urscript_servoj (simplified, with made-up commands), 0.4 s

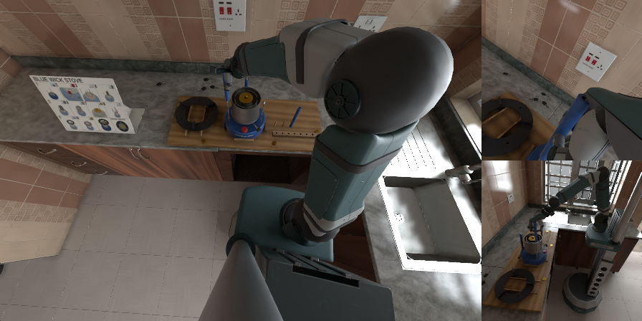R joints -35 15 109 13 25, 513 357 346, -4 29 -96, 96 27 4, 6, tips 17 31 106, 18 58 109, 7 45 64. Torso joints 784. Base. Head 12 67. Camera -4 184 832, 38 8 -92, 20 -98 0
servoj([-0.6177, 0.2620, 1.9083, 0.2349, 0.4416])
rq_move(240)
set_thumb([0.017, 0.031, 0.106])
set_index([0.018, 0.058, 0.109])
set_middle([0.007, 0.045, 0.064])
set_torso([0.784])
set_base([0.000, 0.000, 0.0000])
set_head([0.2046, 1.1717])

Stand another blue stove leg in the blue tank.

servoj([-0.6188, 0.3851, 1.9770, 0.0448, 0.4417])
rq_move(255)
set_thumb([0.016, 0.032, 0.105])
set_index([0.019, 0.053, 0.106])
set_middle([0.007, 0.044, 0.065])
set_base([0.000, 0.000, -0.0005])
